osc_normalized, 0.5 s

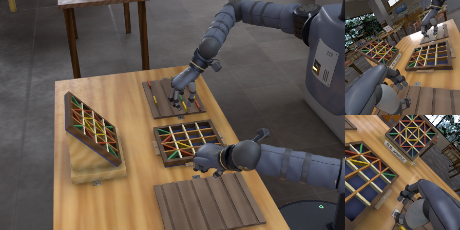R 523 -212 66, 1 1 -100, 99 17 1, 24, tips 15 27 125, 24 66 125, 6 67 125, -10 40 66, -22 39 60. L 541 203 93, -1 -34 -94, -58 77 -27, 24, tips 15 -27 124, 24 -66 125, 6 -66 126, -10 -40 66, -21 -39 60. Base. Camera 832 1222 929, -16 -84 -53, -98 20 -3

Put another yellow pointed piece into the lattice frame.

[-0.095, -0.407, -0.105, -0.005, 0.011, -0.316, 0.49, 0.000, 0.000, 0.000, 0.000, 0.000, 0.000, 0.000, 0.000, 0.000, 0.000, 0.000, 0.000, 0.000, 0.000, 0.000, 0.000, 0.000, 0.000, 0.000, 0.000, 0.000, 0.51, 0.000, 0.000, 0.000, 0.000, 0.000, 0.000, 0.000, 0.000, 0.000, 0.000, 0.000, 0.000, 0.000, 0.000, 0.000, 0.000, 0.000, 0.000]
